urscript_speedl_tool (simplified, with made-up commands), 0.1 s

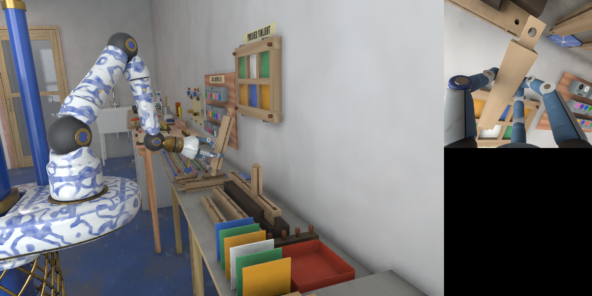R -36 282 1169, 86 30 42, -40 -12 91, 21, tips 0 -42 146, 5 4 144, -4 5 146. Base. Camera 1263, -1 22 97, 100 4 0

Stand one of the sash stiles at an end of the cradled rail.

speedl(in_tool([-0.092, -0.032, 0.085, 0.22, -0.65, -0.20]), a=5)
rq_move(198)
set_thumb([0.000, 0.000, 0.000])
set_index([0.000, 0.000, 0.000])
set_middle([0.000, 0.000, 0.000])
set_base([0.000, 0.000, 0.00])
